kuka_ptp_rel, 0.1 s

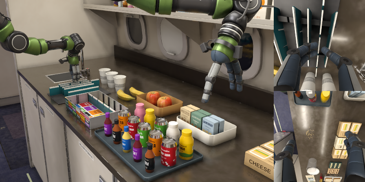R joints 46 72 12 -30 -112 -51, 501 -733 305, 0 0 -100, 100 0 0, 126, tips 0 -75 146, 12 74 147, -12 74 147. L joints 6 26 63 -39 -79 -100, 630 344 85, 0 0 -100, 15 99 0, 9, tips 0 14 145, 12 -12 146, -12 -12 146. Torso joints 836. Base. Camera -192 -1174 579, 62 72 -32, 76 -65 -1

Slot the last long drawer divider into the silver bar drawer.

L: PTP_REL {A1 -0.01, A2 0.05, A3 -0.79, A4 -0.12, A5 0.57, A6 0.50}
